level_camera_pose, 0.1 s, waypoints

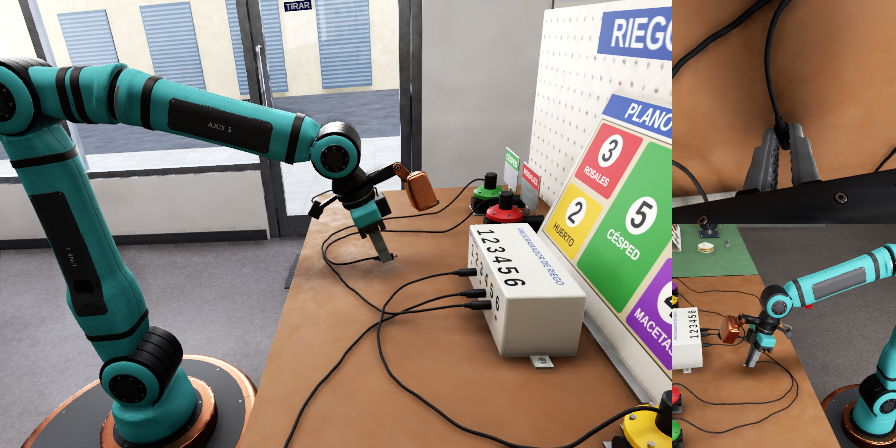R 62 394 744, 34 94 3, -9 0 100, 12. Camera 425, -3 40 92, 100 8 0
R516599436534594503491500600012

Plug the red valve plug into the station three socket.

R524591423534594503491500600000
